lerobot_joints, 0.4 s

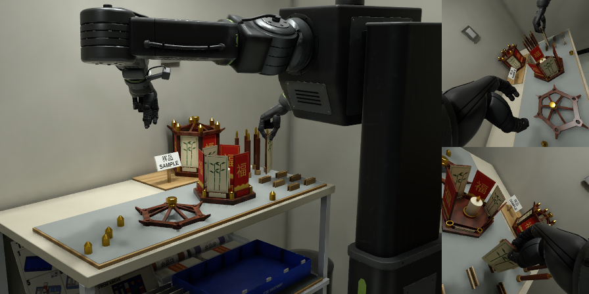R joints 97 54 -124 105 61 -27 32, 535 -207 172, 4 -4 -100, 81 59 1, 0, tips 14 36 103, 19 48 104, 4 48 102, -8 34 55, -18 33 50. L joints 116 81 -122 122 91 -45 -2, 450 274 285, 0 0 -100, -76 65 0, 43, tips 12 -11 104, 20 -67 105, 6 -67 105, -8 -34 55, -18 -33 50. Torso joints 823. Base. Camera -704 883 507, 79 -57 -22, -58 -81 0
{"right_j1.pos": 96.6, "right_j2.pos": 54.3, "right_j3.pos": -123.9, "right_j4.pos": 104.9, "right_j5.pos": 61.2, "right_j6.pos": -27.1, "right_j7.pos": 31.8, "right_grip.pos": 0, "right_thumb_x.pos": 13.9, "right_thumb_y.pos": 36.1, "right_thumb_z.pos": 103.3, "right_index_x.pos": 18.6, "right_index_y.pos": 48.4, "right_index_z.pos": 103.9, "right_middle_x.pos": 3.8, "right_middle_y.pos": 47.6, "right_middle_z.pos": 102.3, "right_ring_x.pos": -8.3, "right_ring_y.pos": 33.8, "right_ring_z.pos": 55.3, "right_little_x.pos": -18.2, "right_little_y.pos": 32.8, "right_little_z.pos": 50.0, "left_j1.pos": 116.2, "left_j2.pos": 81.2, "left_j3.pos": -122.4, "left_j4.pos": 122.0, "left_j5.pos": 90.8, "left_j6.pos": -45.2, "left_j7.pos": -1.6, "left_grip.pos": 54, "left_thumb_x.pos": 12.2, "left_thumb_y.pos": -11.3, "left_thumb_z.pos": 104.2, "left_index_x.pos": 19.7, "left_index_y.pos": -67.3, "left_index_z.pos": 105.3, "left_middle_x.pos": 5.5, "left_middle_y.pos": -67.4, "left_middle_z.pos": 104.8, "left_ring_x.pos": -8.2, "left_ring_y.pos": -33.8, "left_ring_z.pos": 55.4, "left_little_x.pos": -18.1, "left_little_y.pos": -32.6, "left_little_z.pos": 50.1, "t1.pos": 822.7, "forward.pos": 0.0, "left.pos": 0.0, "turn_left.pos": 0.0}

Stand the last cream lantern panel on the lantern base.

{"right_j1.pos": 99.2, "right_j2.pos": 49.1, "right_j3.pos": -125.3, "right_j4.pos": 108.4, "right_j5.pos": 73.7, "right_j6.pos": -24.3, "right_j7.pos": 9.6, "right_grip.pos": 0, "right_thumb_x.pos": 14.0, "right_thumb_y.pos": 47.4, "right_thumb_z.pos": 98.5, "right_index_x.pos": 17.7, "right_index_y.pos": 43.0, "right_index_z.pos": 101.9, "right_middle_x.pos": 4.0, "right_middle_y.pos": 42.6, "right_middle_z.pos": 99.7, "right_ring_x.pos": -8.3, "right_ring_y.pos": 34.0, "right_ring_z.pos": 56.1, "right_little_x.pos": -18.0, "right_little_y.pos": 32.1, "right_little_z.pos": 49.8, "left_j1.pos": 116.5, "left_j2.pos": 81.3, "left_j3.pos": -122.2, "left_j4.pos": 122.1, "left_j5.pos": 91.1, "left_j6.pos": -45.5, "left_j7.pos": -1.6, "left_grip.pos": 54, "left_thumb_x.pos": 12.6, "left_thumb_y.pos": -11.7, "left_thumb_z.pos": 104.1, "left_index_x.pos": 19.6, "left_index_y.pos": -67.4, "left_index_z.pos": 105.3, "left_middle_x.pos": 5.6, "left_middle_y.pos": -67.4, "left_middle_z.pos": 104.7, "left_ring_x.pos": -8.2, "left_ring_y.pos": -33.8, "left_ring_z.pos": 55.5, "left_little_x.pos": -17.9, "left_little_y.pos": -32.6, "left_little_z.pos": 50.2, "t1.pos": 820.3, "forward.pos": 0.0, "left.pos": 0.0, "turn_left.pos": 0.0}
